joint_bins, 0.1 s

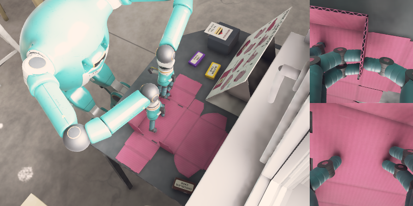R joints 105 53 -74 103 84 -85 -31, 504 -88 18, 2 1 -100, -25 97 0, 67, tips 0 -39 144, 12 49 145, -12 40 146. L joints 118 54 -87 109 93 -69 -8, 475 41 43, 3 -15 -99, -3 99 -15, 0, tips 0 10 127, 12 -5 129, -12 -5 131. Torso joints 344. Base. Camera 915 -529 1185, -35 38 -86, 84 53 -11

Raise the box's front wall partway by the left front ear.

128 128 128 128 128 128 128 151 128 128 128 128 128 128 128 128 128 126 127 128 126 128 129 126 0 128 128 128 128 128 128 128 128 128 128 128 128 128
